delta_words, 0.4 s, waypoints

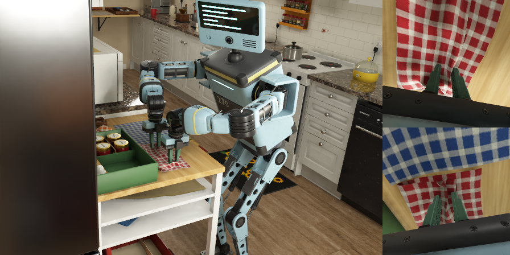R -120 831 1746, 3 100 -6, 86 1 50, 22. L -28 833 1605, -4 100 6, 87 0 49, 22. Base. Camera 848, 2 39 92, 100 -6 0

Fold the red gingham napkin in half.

R tipaway 0 close 5 L right 0 close 5 B500500500
